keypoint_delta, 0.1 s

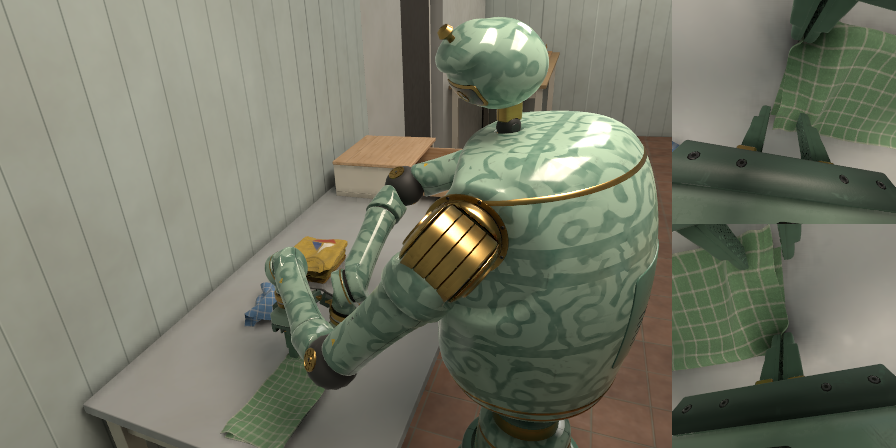R -72 762 882, -23 97 6, 43 4 90, 2. L -158 751 926, 1 100 -5, -46 -4 -89, 35. Base. Camera 1558, -4 43 90, 100 9 0

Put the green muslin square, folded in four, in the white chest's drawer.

R500502500502499504498499496 L502504500497501500497501500 B500500500
